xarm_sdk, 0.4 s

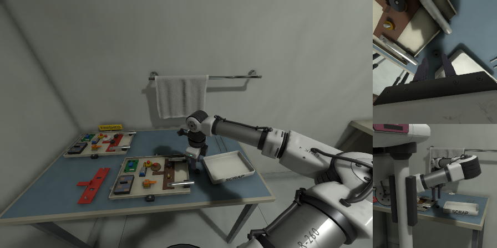R 622 -69 59, 0 -1 -100, 87 -50 0, 34. Base. Camera 258 -5 520, 83 -5 -56, -6 -100 0
arm.set_servo_cartesian([622.2, -68.7, 58.9, 180.0, 0.6, 60.3])
arm.set_gripper_position(264)
base.move(0.0, 0.0, 0.0)

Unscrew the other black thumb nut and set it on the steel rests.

arm.set_servo_cartesian([627.8, -35.2, 65.4, 179.7, 0.2, 14.8])
base.move(-0.1, 0.1, 0.0)
